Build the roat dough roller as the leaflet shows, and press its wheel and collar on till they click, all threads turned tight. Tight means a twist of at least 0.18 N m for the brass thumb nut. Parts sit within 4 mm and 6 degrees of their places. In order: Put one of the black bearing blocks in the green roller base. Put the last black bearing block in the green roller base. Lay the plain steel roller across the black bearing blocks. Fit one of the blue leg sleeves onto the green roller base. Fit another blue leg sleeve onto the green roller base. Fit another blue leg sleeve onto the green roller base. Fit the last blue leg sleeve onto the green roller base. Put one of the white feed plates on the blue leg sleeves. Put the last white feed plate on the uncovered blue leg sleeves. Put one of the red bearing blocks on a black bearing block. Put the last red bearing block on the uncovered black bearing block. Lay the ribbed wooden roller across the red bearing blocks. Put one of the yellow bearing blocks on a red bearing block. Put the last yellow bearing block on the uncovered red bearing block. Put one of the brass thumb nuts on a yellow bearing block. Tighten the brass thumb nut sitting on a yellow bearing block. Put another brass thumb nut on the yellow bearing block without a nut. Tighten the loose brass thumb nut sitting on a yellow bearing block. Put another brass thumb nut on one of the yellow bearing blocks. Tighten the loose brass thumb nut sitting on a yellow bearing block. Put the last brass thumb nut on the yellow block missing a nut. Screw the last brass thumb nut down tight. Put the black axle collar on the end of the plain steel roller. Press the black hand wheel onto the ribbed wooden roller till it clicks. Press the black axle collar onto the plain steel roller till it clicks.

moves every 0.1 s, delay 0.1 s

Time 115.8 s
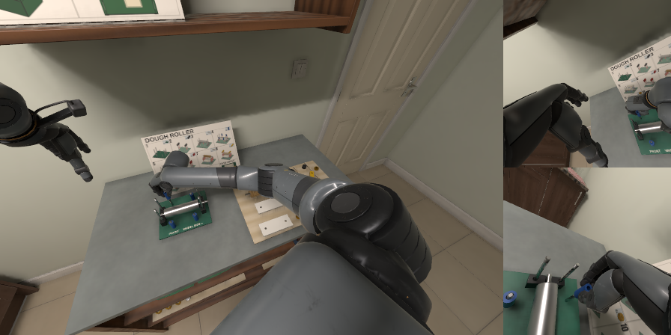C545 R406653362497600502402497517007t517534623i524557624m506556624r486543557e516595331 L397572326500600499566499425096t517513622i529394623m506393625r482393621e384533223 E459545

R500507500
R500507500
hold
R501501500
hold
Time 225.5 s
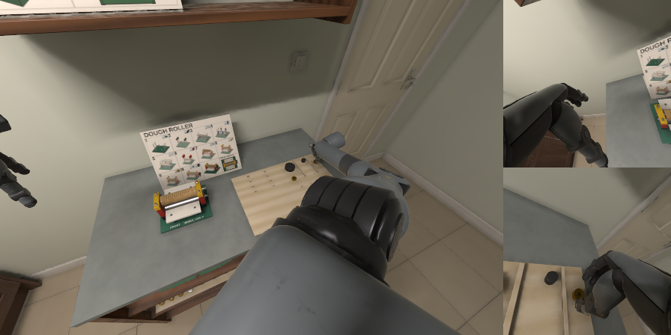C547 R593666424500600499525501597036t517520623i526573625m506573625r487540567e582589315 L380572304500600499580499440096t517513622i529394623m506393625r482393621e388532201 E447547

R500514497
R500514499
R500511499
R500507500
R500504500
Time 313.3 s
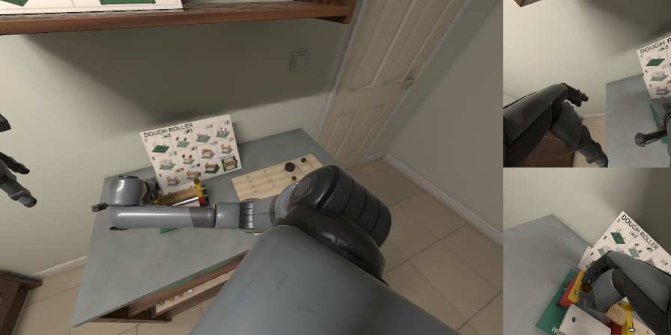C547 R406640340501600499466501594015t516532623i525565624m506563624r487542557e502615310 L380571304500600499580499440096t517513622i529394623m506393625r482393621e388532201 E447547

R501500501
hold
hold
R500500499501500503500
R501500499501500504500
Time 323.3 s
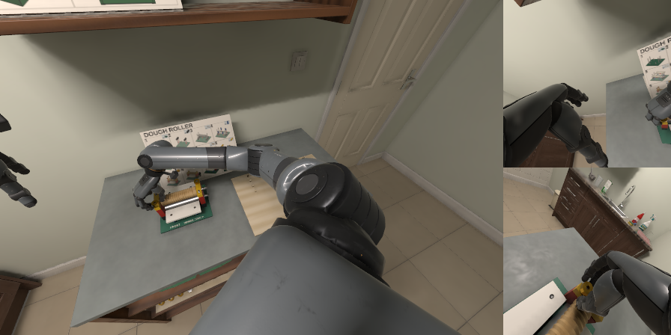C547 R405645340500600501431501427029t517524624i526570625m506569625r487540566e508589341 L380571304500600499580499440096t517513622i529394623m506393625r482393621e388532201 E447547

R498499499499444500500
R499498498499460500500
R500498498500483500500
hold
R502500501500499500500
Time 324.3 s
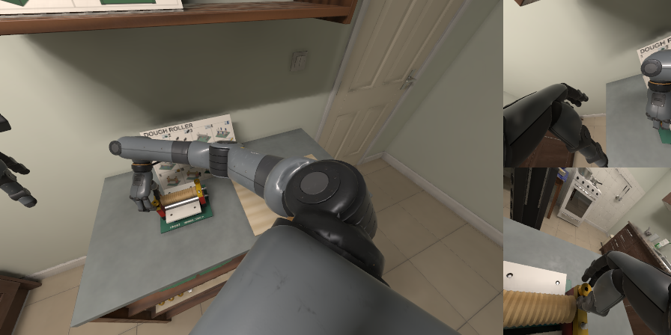C547 R405645339499600499492499400029t517525624i526570625m506569625r487540566e484580333 L380572304500600499580499440096t517513622i529394623m506393625r482393621e388532201 E447547

R501500500500509500500t500505500i499494500m500494500
R501500501500528500500t500505500i499494500m500494500
R501500501500546500500t500499500i499493500m500494500
R502500500500554500500t501505499i500497499m500497499
R502499500500556501500t501513496i499493497m500495497r500501498
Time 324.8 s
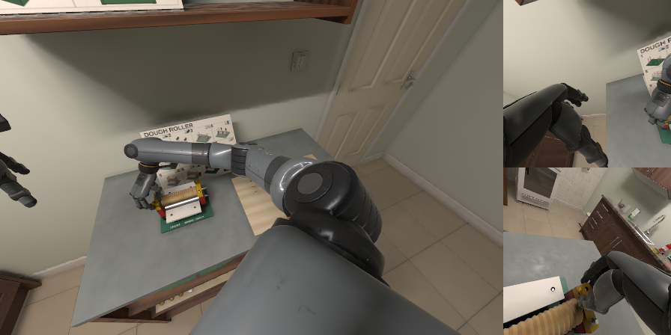C547 R405645340500600500446500416019t517527624i525564626m506563626r487540566e497586338 L380572304500600499580499440096t517513622i529394623m506393625r482393621e388532201 E447547

R501500500500554501500t502520494i499490496m500491495r500500497
R500500499499551501500i499489496m500489495r500500497
R500499499499549501500r500500497
R500499499500550501500r500500497
R500499499501552501500r500500497
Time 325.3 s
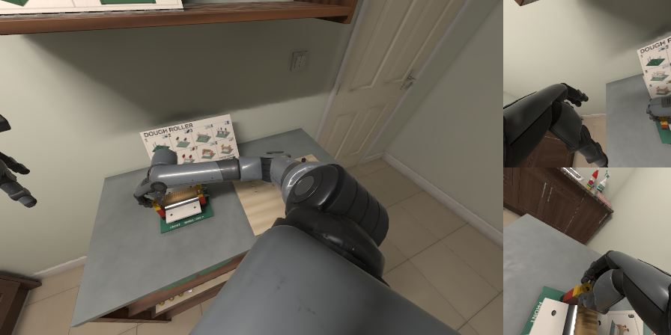C547 R405645340501600499400501498016t516531623i525564625m506563625r487540562e518595339 L380572304500600499580499440096t517513622i529394623m506393625r482393621e388532201 E447547

R500499499501555501500r500500497
R500499499500556500500
R500499499500557500500r500501498
R499499499501557500500
R500498500501557500500e454504468
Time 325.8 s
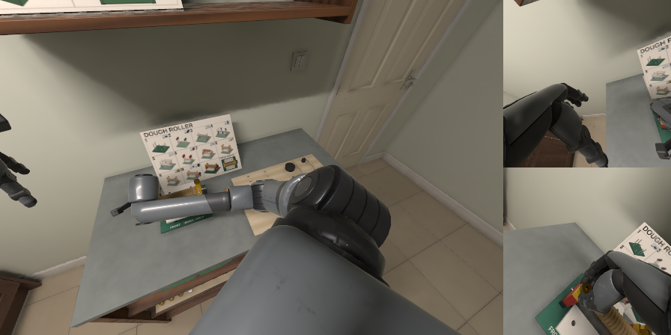C547 R405645340499600499448501585016t516531623i525564625m506563625r487541558e511609324 L380572304500600499580499440096t517513622i529394623m506393625r482393621e388532201 E447547

R500498500500557499500r500501499
R500499500500557499500
R500498499501543499500
R500498498501521499500
hold
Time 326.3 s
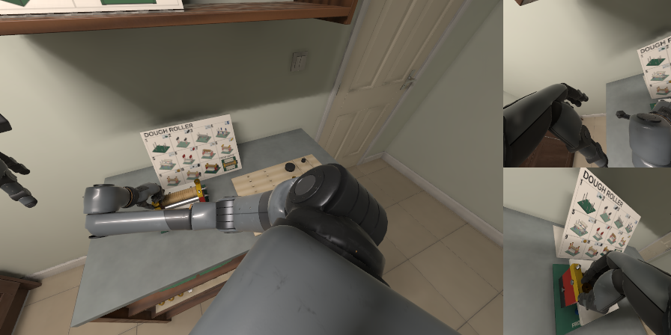C547 R405646340499600499536501593016t517531623i525564624m506563625r487542557e488608307 L380572304500600499580499440096t517513622i529394623m506393625r482393621e388532201 E447547

R501498498
hold
R501498498500498499500t501509498i500495499m500495498
R501498498500495499500t499500500i500499500m500499500
R501499499500482500500t500499500i500501500m500501500
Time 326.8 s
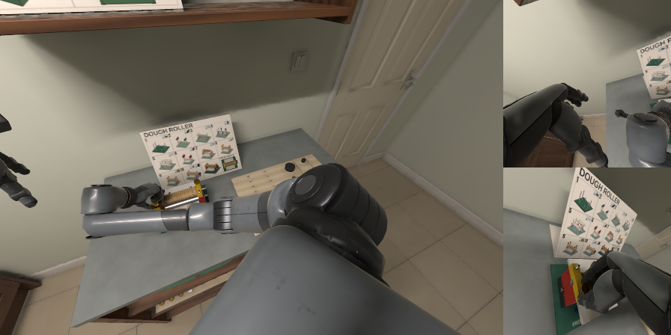C547 R405646339500600499536501593017t517531623i525565625m506563625r487542557e486607306 L380572304500600499580499440096t517513622i529394623m506393625r482393621e388532201 E447547

R501499499500462500500t500498500m500501500e535511524
R501499499500448500500t500498500i500501500m500502500
R501500499500444500500t500497500i500502500m500502500
R501500499500444500500t500496500i500504500m500505499r500499503e547497533
R501500500500444500500m500504499r500498506
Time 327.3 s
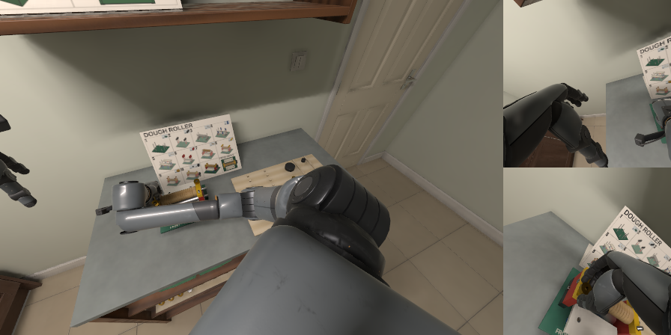C547 R405645340500600500458500591024t517527623i525567625m506567625r487542557e503611318 L380571304500600499580499440096t517513622i529394623m506393625r482393621e388532201 E447547

R501500501500444500500r500498506
R501500501499444501500t500499500r500499506
R501499501499445501500r500500504
R501499502499448500500m500499500
R500499503499450500500
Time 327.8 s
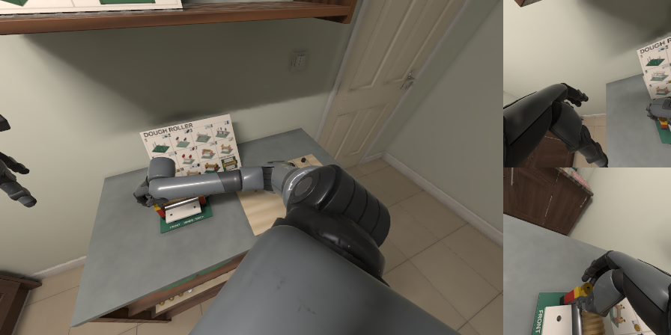C547 R405645339500600501400500499029t517524623i526570625m506570624r487540566e519597338 L380571304500600499580499440096t517513622i529394623m506393625r482393621e388532201 E447547

R499499503499451500500
R499498502499451500500
R498498501499448500500
R498499501499445500500
R498499500499444500500
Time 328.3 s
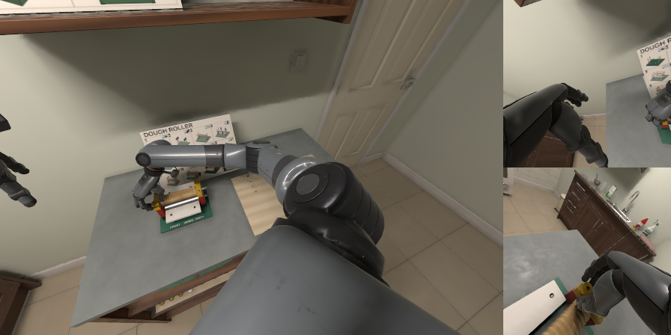C547 R405645340500600501436500423029t517524623i526570625m506569624r487540566e507587342 L380571304500600499580499440096t517513622i529394623m506393625r482393621e388532201 E447547

R498498499499448500500
R499498499500467499500
R500498499500487499500
hold
hold
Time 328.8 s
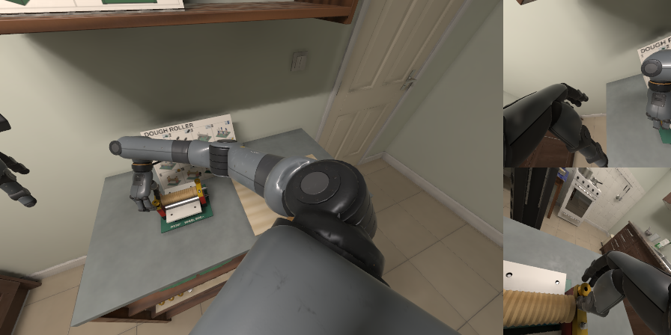C547 R405645340499600499493499400029t517524623i526570625m506569624r487540566e484580334 L380571304500600499580499440096t517513622i529394623m506393625r482393621e388532201 E447547

hold
hold
R499500499500503500500t500505500i499494499m500495500
R500500499500510500500t500510500i499494500m500490500
R501501500500528500500i499495500m500495500
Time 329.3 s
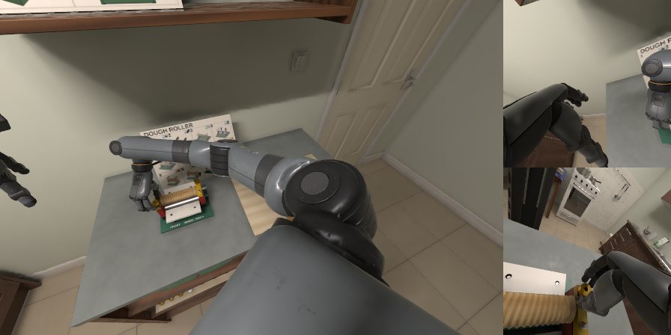C547 R405645339499600499489499401023t517527623i525567625m506566625r487540566e484580334 L380571304500600499580499440096t517513622i529394623m506393625r482393621e388532201 E447547

R502501501500546500500t500498500i500495500m500495500
R503500500499553500500t501504498i500497499m500499499e559517519
R502500499499554500500t502512496i500494498m500494497r500500498
R501501498500553501500t503521494i499491497m500490495r500500497e546522500
R500500498500551501500t503520494i499490497m500488495r500500497
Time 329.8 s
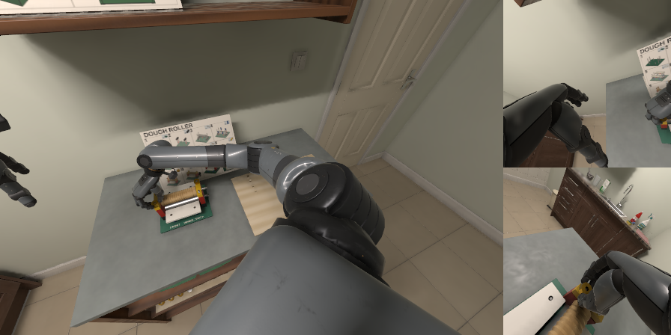C547 R405645340500600501412501452017t517530623i525563624m506563625r487540565e513590341 L380571304500600499580499440096t517513622i529394623m506393625r482393621e388532201 E447547

R500499498499551501500r500500497e524527485
R500500498500551501500r500500497
R500500498500553501500r500500497
R499499498500555500500r500500497
R499499499501556500500
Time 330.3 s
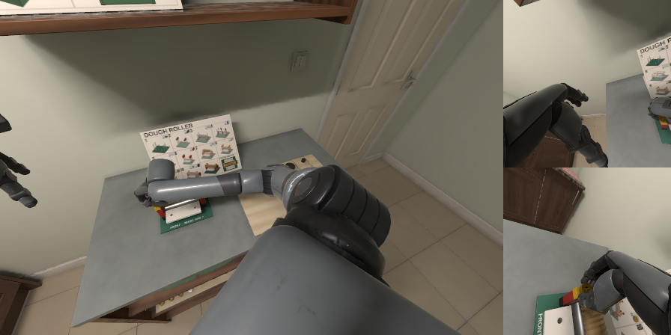C547 R405645340500600499407500538016t517531623i525563625m506564625r487540560e519603333 L380572304500600499580499440096t517513622i529394623m506393625r482393621e388532201 E447547

R499499499501557500500r500501498
R499499499501557500500e460512468
R499499499500557500500
R499500499500556499500r500501499e451494473
R499499500500556499500
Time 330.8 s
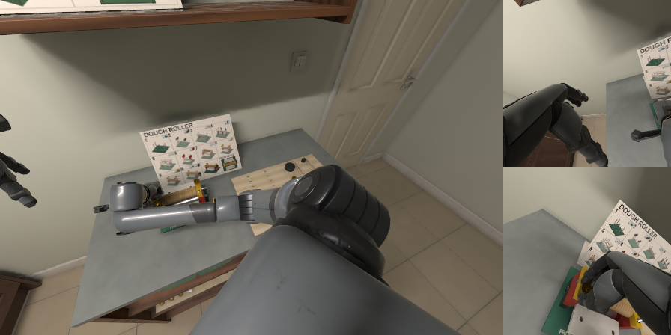C547 R405645340498600499487501599016t517531623i525563625m506564625r487541558e502612316 L380571304500600499580499440096t517513622i529394623m506393625r482393621e388532201 E447547

R500499499501544499500
R500499498501522499500
hold
hold
R501499498500500499500
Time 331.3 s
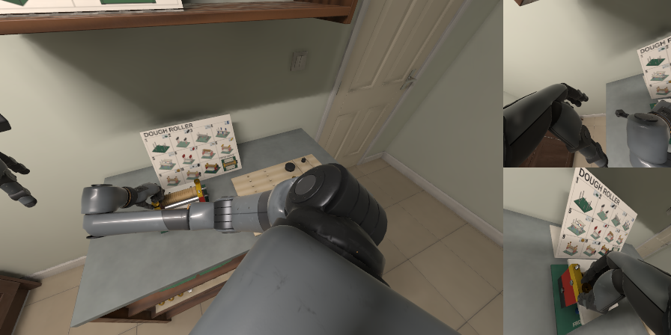C547 R405645339499600500537501593016t517531623i525563625m506563625r487542557e486607307 L380572304500600499580499440096t517513622i529394623m506393625r482393621e388532201 E447547

hold
hold
R500499499500497500500t501509498i500495499m500494498
R501499499500491500500t500499500i500499500m500499500
R501500499500473500500i500501500m500501500e525508517
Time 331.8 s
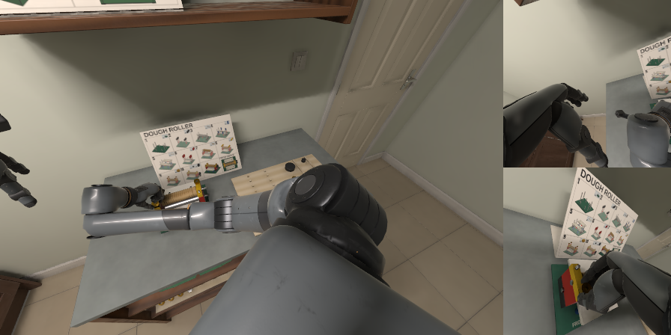C547 R405645339499600500534501594017t517530623i525564625m506564625r487542557e486607307 L380571304500600499580499440096t517513622i529394623m506393625r482393621e388532201 E447547

R501500499500454500500t500499500i500501500m500502500
R501500499500445500500t500498500i500502500m500502500
R502500499500444500500t500497500i500502500m500502500e547500533
R502500499500444500500t500496500i500503499m500505499r500499503
R501500500500445500500t499497500r500499505
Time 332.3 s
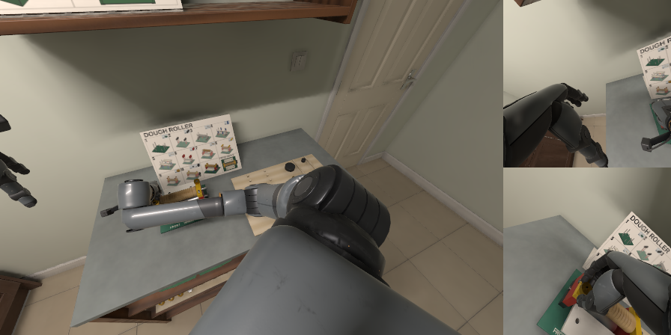C547 R405645340500600500448500586024t518527623i525567625m506567625r487542557e506610320 L380571304500600499580499440096t517513622i529394623m506393625r482393621e388532201 E447547

R500500501500444500500m500502500r500499505
R501499502499444500500i500501500r500499506
R501498503499447501500m500499500
R500499503499449501500r500500503
R499499503499451500500
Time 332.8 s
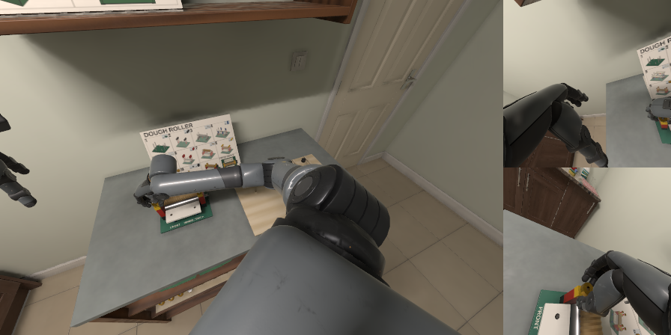C547 R405645339500600501400500499029t517524623i526569624m506570625r487540566e519599337 L380571304500600499580499440096t517513622i529394623m506393625r482393621e388532201 E447547

R498498502499452500500r500500501
R499499502499450500500
R499499501499446500500
R498498501499445500500
R498498500500444499500
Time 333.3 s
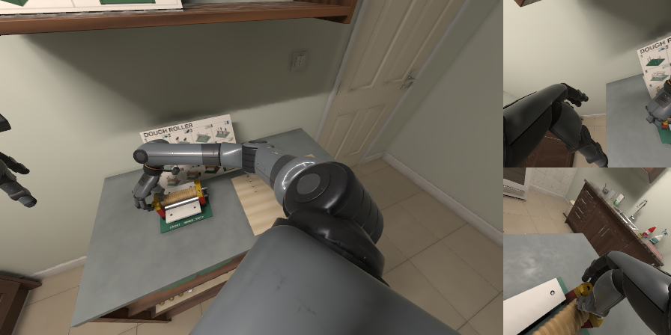C547 R405645340499600500445500417029t517524623i526569624m506570625r487540567e504586341 L380571304500600499580499440096t517513622i529394623m506393625r482393621e388532201 E447547

R499498499500456499500
R499499498499479499500
hold
R502499501
Rt500499500
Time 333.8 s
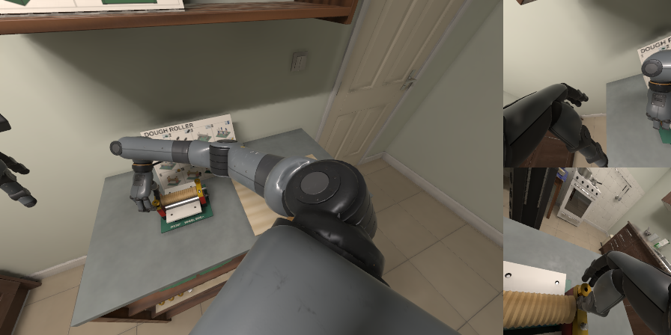C547 R405645339499600499492499400028t516525623i526569624m506570625r487540567e484580334 L380572304500600499580499440096t517513622i529394623m506393625r482393621e388532201 E447547

hold
hold
hold
R500500500
hold
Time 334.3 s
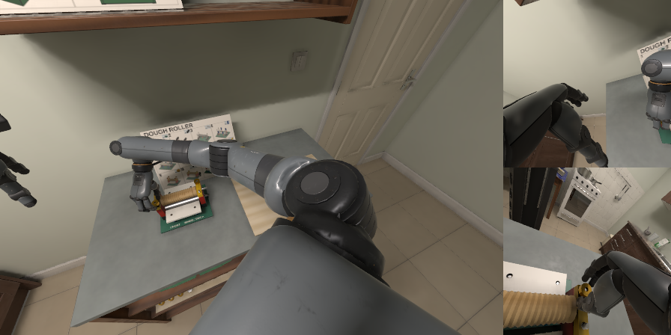C547 R405645339499600499492499400029t516524623i526569624m506570625r487540567e484580334 L380571304500600499580499440096t517513622i529394623m506393625r482393621e388532201 E447547

hold
hold
R500500500500502500500t500502500i500498500m500497500
R500500500500509500500t500508500i499493500m500492500
R501500500500527500500t500503500i500497500m500498500
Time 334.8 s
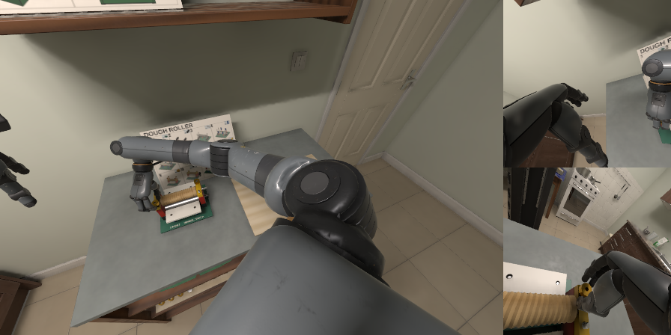C547 R405645340499600499489499401027t516525623i525568624m506568625r487540567e484580334 L380571304500600499580499440096t517513622i529394623m506393625r482393621e388532201 E447547

R502500500500546500500t501506499i500498500m500498499r500500499
R503500500500553500500t502513497i500496499m500496498r500500497e560516520
R502499499500554501500t502519494i499492498m500491497
R500500498499552501500i499490497m500491497r500500497e545521500
R499499498499550501500t502516495i499488497m500489496r500500497
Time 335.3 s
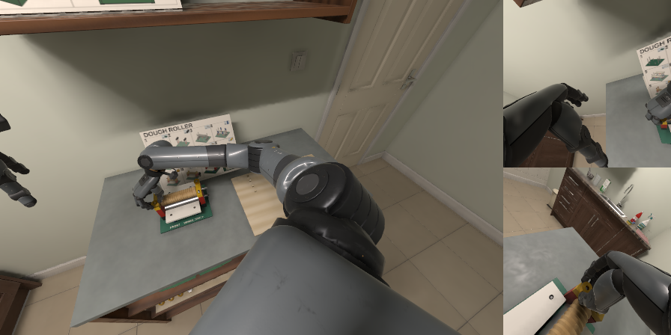C547 R405645340500600501417501444016t517533622i525566625m506565624r487540564e508587342 L380571304500600499580499440096t517513622i529394623m506393625r482393621e388532201 E447547

R499499498500549501500r500500497e524526487
R500499498500550501500i499490497r500500497
R500499499500552501500r500500497
R499499499500554500500
R499499499500556500500r500501498
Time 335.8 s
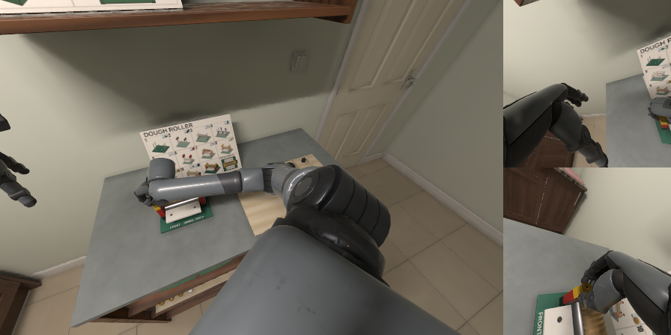C547 R405645340500600499406500535016t516532623i525564624m506564624r487540559e519602334 L380571304500600499580499440096t517513622i529394623m506393625r482393621e388532201 E447547

R499499500501557500500
R499499500501557500500
R499499500501557500500t502517494r500501499e455504468
R500499500501557499500e451494473
R500499501500557499500
